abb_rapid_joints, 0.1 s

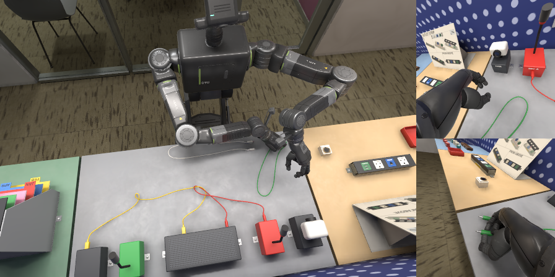R joints 73 -9 -94 87 -132 49 -113, 323 292 816, -29 29 -91, 70 72 1, 2, tips 18 34 106, 18 58 108, 6 43 74, -10 40 66, -21 39 60. L joints 100 56 -88 117 -124 89 -74, 517 244 980, 17 -21 -96, -76 -65 0, 23, tips 17 -47 122, 21 -85 126, 3 -85 125, -9 -33 67, -19 -34 60. Torso joints 245. Base. Camera 768 -137 1851, -44 8 -90, 14 99 2
T_ROB_R: MoveAbsJ [73.4,-8.9,-93.9,86.9,-132.0,49.1,-112.9], vmax, fine, tool0;
T_ROB_R: g_MoveTo 1.8;
T_ROB_R: Set_thumb [18.1,34.0,106.0];
T_ROB_R: Set_index [18.3,58.3,107.8];
T_ROB_R: Set_middle [6.1,43.2,73.9];
T_ROB_R: Set_ring [-9.6,40.2,66.2];
T_ROB_R: Set_little [-21.0,39.1,59.6];
T_ROB_L: MoveAbsJ [99.8,55.7,-87.7,117.3,-123.7,88.7,-73.7], vmax, fine, tool0;
T_ROB_L: g_MoveTo 23.3;
T_ROB_L: Set_thumb [17.1,-46.9,121.8];
T_ROB_L: Set_index [21.2,-84.8,125.9];
T_ROB_L: Set_middle [3.5,-85.4,125.3];
T_ROB_L: Set_ring [-8.9,-33.2,67.3];
T_ROB_L: Set_little [-19.4,-34.5,60.4];
Set_torso [244.9];
Set_base [0.0,0.0,0.0];

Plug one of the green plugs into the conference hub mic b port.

T_ROB_R: MoveAbsJ [73.1,-8.9,-94.2,86.7,-132.1,49.0,-112.9], vmax, fine, tool0;
T_ROB_R: g_MoveTo 0.4;
T_ROB_R: Set_thumb [17.6,35.9,104.0];
T_ROB_R: Set_index [18.8,54.8,105.8];
T_ROB_R: Set_middle [5.7,43.9,73.3];
T_ROB_R: Set_ring [-9.7,40.2,64.6];
T_ROB_R: Set_little [-21.6,39.2,59.1];
T_ROB_L: g_MoveTo 23.0;
T_ROB_L: Set_thumb [17.0,-47.0,121.8];
T_ROB_L: Set_index [21.0,-85.3,126.6];
T_ROB_L: Set_middle [3.0,-85.9,125.5];
T_ROB_L: Set_ring [-9.4,-32.7,67.4];
T_ROB_L: Set_little [-19.2,-34.0,60.7];
